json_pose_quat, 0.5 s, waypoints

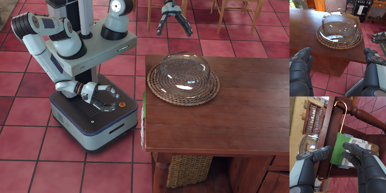R 568 -239 813, 80 56 -23, -3 -34 -94, 29, tips 0 -27 176, 15 24 178, -15 24 178. L 489 258 991, 71 -46 -53, -48 -87 11, 152, tips 0 92 177, 15 -91 178, -15 -91 178. Camera 1575 -1018 2022, -52 52 -68, 67 74 4
{"right": {"position": [0.568, -0.239, 0.813], "rotation": [0.509, -0.737, 0.267, -0.355], "gripper": 0.029, "thumb": [0.000, -0.027, 0.176], "index": [0.015, 0.024, 0.178], "middle": [-0.015, 0.024, 0.178]}, "left": {"position": [0.489, 0.258, 0.991], "rotation": [0.167, 0.852, -0.195, 0.456], "gripper": 0.152, "thumb": [0.000, 0.092, 0.177], "index": [0.015, -0.091, 0.178], "middle": [-0.015, -0.091, 0.178]}}

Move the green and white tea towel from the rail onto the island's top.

{"right": {"position": [0.583, -0.203, 0.790], "rotation": [0.544, -0.690, 0.354, -0.320], "gripper": 0.032, "thumb": [0.000, -0.028, 0.177], "index": [0.015, 0.027, 0.178], "middle": [-0.015, 0.027, 0.178]}}
